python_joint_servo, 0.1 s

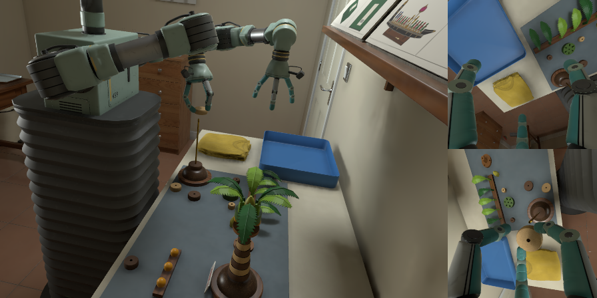R joints 112 -18 -92 96 -121 122 115, 343 135 291, 25 -25 -93, -67 65 -36, 47, tips 0 -30 146, 28 14 147, -29 14 147. L joints 103 36 -89 74 -126 125 -94, 581 256 319, 0 0 -100, 0 -100 0, 142, tips 0 82 147, 71 -41 147, -71 -41 147. Torso joints 429. Base. Camera 570 -909 648, -12 89 -43, 98 18 10
right.servo_j([1.949, -0.321, -1.614, 1.679, -2.104, 2.124, 2.010])
right.gripper.move(0.047)
right.move_thumb(0.000, -0.030, 0.146)
right.move_index(0.028, 0.014, 0.147)
right.move_middle(-0.029, 0.014, 0.147)
left.servo_j([1.794, 0.620, -1.557, 1.298, -2.203, 2.185, -1.646])
left.gripper.move(0.142)
left.move_thumb(0.000, 0.082, 0.147)
left.move_index(0.071, -0.041, 0.147)
left.move_middle(-0.071, -0.041, 0.147)
torso.move(0.429)
base.move(0.000, 0.000, 0.000)

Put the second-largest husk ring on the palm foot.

right.servo_j([1.945, -0.310, -1.615, 1.698, -2.106, 2.123, 2.018])
right.gripper.move(0.032)
right.move_index(0.023, 0.013, 0.145)
right.move_middle(-0.023, 0.013, 0.145)
